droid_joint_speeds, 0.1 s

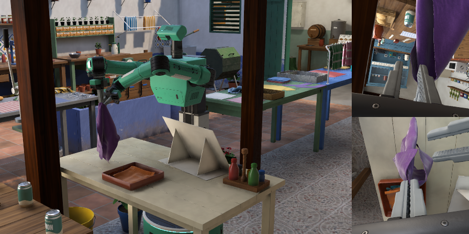R joints 100 16 -86 72 -81 96 143, 675 -36 379, -1 6 -100, -100 -8 0, 2. L joints 107 -2 -111 100 46 -95 119, 626 -83 340, 88 20 -43, -22 98 1, 23. Torso joints 703. Base. Camera 2298 1907 887, -74 -63 -24, -65 76 -1

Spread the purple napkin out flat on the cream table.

[0.00, 0.00, 0.00, 0.00, 0.00, 0.00, 0.00, 1.00, -0.04, -0.11, 0.00, -0.17, 0.04, -0.13, 0.05, 0.79, -0.001, 0.000, 0.000, 0.00]
